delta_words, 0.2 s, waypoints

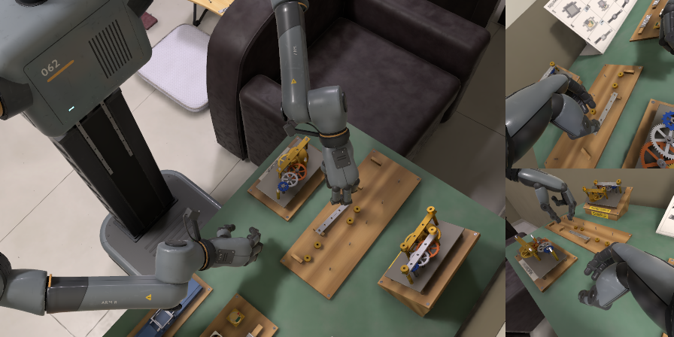R -102 1095 421, 7 74 67, 95 16 -28, 30, tips 17 23 123, 26 70 125, 6 70 125, -15 71 121. L 115 1062 503, 0 100 -2, -31 2 95, 22, tips 17 -28 124, 25 -66 124, 6 -66 124, -13 -40 67. Base. Camera 1158, -6 88 47, 100 7 0

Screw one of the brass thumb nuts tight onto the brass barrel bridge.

R right 0 tipaway 0 open 1t500500500i500500500m500499500r500500500 L right 9 down 12 near 11 ccw 17 tipright 1 open 1t500501500i500500500m500500500r500500500 B500500500
